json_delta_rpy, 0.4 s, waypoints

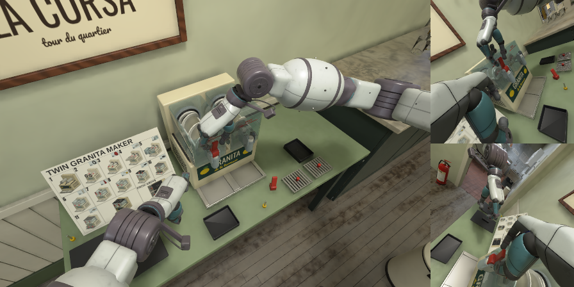R 603 83 331, 16 -2 -99, 9 100 0, 19, tips 22 29 153, 23 83 154, 9 55 81. L 509 252 255, 18 -17 -97, -74 63 -25, 28, tips 24 -24 133, 25 -92 135, 8 -54 92. Base. Camera 189 301 869, 58 -31 -75, -50 -87 -2

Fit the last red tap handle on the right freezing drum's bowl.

{"right": {"position": {"x": 0.0, "y": 0.1, "z": 0.7}, "rotation": {"roll": -0.2, "pitch": 0.2, "yaw": -0.3}, "grip": 0.17, "thumb": {"thumb_x": -0.2, "thumb_y": 1.0, "thumb_z": 0.0}, "index": {"index_x": -1.0, "index_y": 3.2, "index_z": 0.0}, "middle": {"middle_x": 0.0, "middle_y": -1.7, "middle_z": 10.3}}, "left": {"position": {"x": 0.1, "y": 0.1, "z": 0.1}, "thumb": {"thumb_x": 0.0, "thumb_y": 0.0, "thumb_z": -0.1}, "index": {"index_x": -0.3, "index_y": -0.7, "index_z": 0.4}, "middle": {"middle_x": 0.0, "middle_y": -0.4, "middle_z": -0.4}}, "base": {"forward": 0.0, "left": -0.5, "turn_left": 0.0}}
